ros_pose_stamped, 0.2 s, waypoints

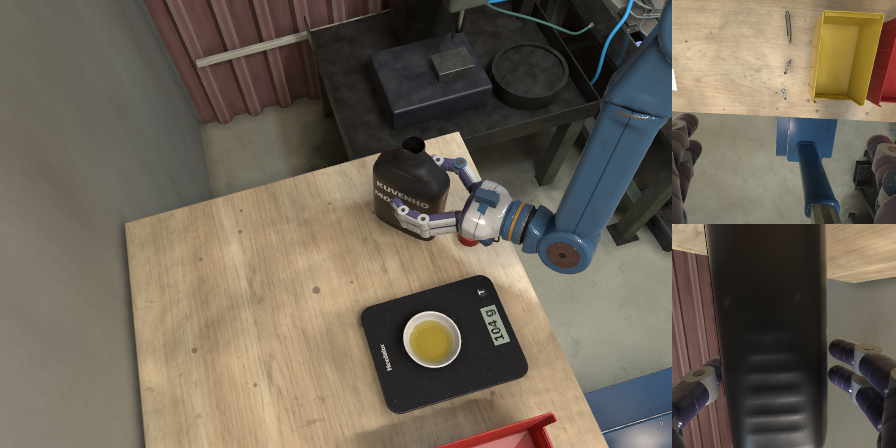R 546 -560 124, 69 -70 -16, 71 70 0, 79, tips 0 -53 145, 12 43 147, -12 43 147. L 548 225 459, 0 0 -100, 0 -100 0, 126, tips 0 75 145, 12 -74 147, -12 -74 147. Camera 716 -167 838, -5 -46 -89, -96 26 -8
right_pose: {position: {x: 0.5462, y: -0.5598, z: 0.1237}, orientation: {x: 0.295, y: 0.703, z: -0.250, w: 0.597}}
right_gripper: {position: 0.0786}
right_thumb: {thumb_x: 0.0000, thumb_y: -0.0527, thumb_z: 0.1453}
right_index: {index_x: 0.0115, index_y: 0.0428, index_z: 0.1468}
right_middle: {middle_x: -0.0115, middle_y: 0.0431, middle_z: 0.1467}
left_pose: {position: {x: 0.5475, y: 0.2247, z: 0.4591}, orientation: {x: -1.000, y: 0.000, z: 0.002, w: 0.000}}
left_gripper: {position: 0.1261}
left_thumb: {thumb_x: 0.0000, thumb_y: 0.0752, thumb_z: 0.1454}
left_index: {index_x: 0.0115, index_y: -0.0741, index_z: 0.1465}
left_middle: {middle_x: -0.0115, middle_y: -0.0741, middle_z: 0.1465}

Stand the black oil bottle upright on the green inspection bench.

right_pose: {position: {x: 0.5461, y: -0.5594, z: 0.1237}, orientation: {x: 0.295, y: 0.703, z: -0.250, w: 0.597}}
right_gripper: {position: 0.0821}
right_thumb: {thumb_x: 0.0000, thumb_y: -0.0487, thumb_z: 0.1453}
right_index: {index_x: 0.0115, index_y: 0.0478, index_z: 0.1468}
right_middle: {middle_x: -0.0115, middle_y: 0.0481, middle_z: 0.1467}
left_pose: {position: {x: 0.5475, y: 0.2248, z: 0.4592}, orientation: {x: -1.000, y: 0.000, z: 0.001, w: 0.000}}
